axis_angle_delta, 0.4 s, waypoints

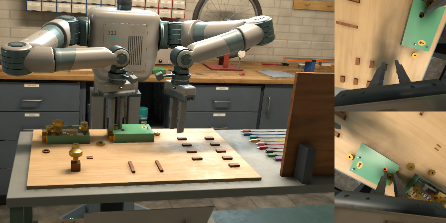R 438 -70 941, 0 0 -100, 39 -92 0, 22. L 512 144 959, 0 0 -100, -93 -36 0, 36. Base. Camera 2021 -291 1481, -93 24 -28, 23 97 7

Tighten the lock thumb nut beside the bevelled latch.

right position: -0.1 0.0 0.0; rotation: 0.00 0.00 -1.00 60.0; gripper: 1.3
left position: 0.1 0.0 0.1
base: 0.0 0.0 0.0
